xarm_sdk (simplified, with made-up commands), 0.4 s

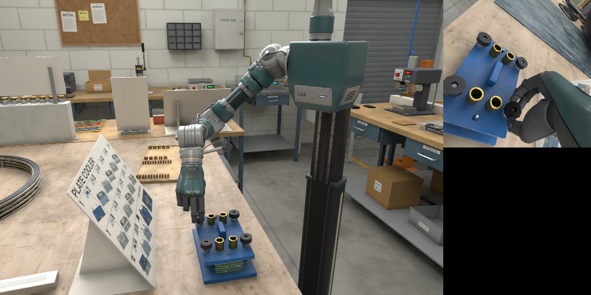R 545 -60 88, 1 1 -100, 67 74 1, 21, tips 14 31 123, 24 68 125, 6 66 125, -10 40 62, -21 40 56. Base. Camera 1042 529 545, -67 -67 -32, -71 71 0
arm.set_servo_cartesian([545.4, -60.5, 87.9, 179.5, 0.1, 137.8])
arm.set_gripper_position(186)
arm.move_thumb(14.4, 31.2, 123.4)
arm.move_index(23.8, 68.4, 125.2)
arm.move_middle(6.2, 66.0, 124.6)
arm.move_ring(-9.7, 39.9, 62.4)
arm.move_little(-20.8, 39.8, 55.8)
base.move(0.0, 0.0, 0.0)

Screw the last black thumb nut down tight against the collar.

arm.set_servo_cartesian([543.3, -58.9, 90.1, 179.3, -0.2, 92.7])
arm.set_gripper_position(54)
arm.move_thumb(14.9, 35.8, 121.8)
arm.move_index(23.6, 65.4, 124.5)
arm.move_middle(6.2, 63.5, 123.4)
arm.move_ring(-9.7, 39.9, 60.2)
arm.move_little(-20.8, 39.6, 53.9)
